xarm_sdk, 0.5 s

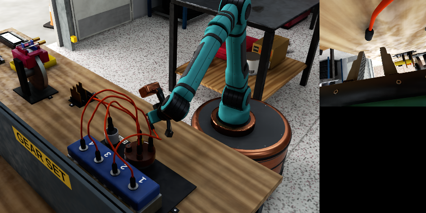R 669 265 60, 14 -71 -69, 98 19 0, 30. Camera 1065 1336 929, -30 -76 -58, -93 38 -1
arm.set_servo_cartesian([668.6, 265.4, 59.8, 179.7, 46.6, 100.5])
arm.set_gripper_position(236)

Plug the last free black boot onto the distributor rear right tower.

arm.set_servo_cartesian([669.2, 266.1, 31.5, 180.0, 46.6, 100.9])
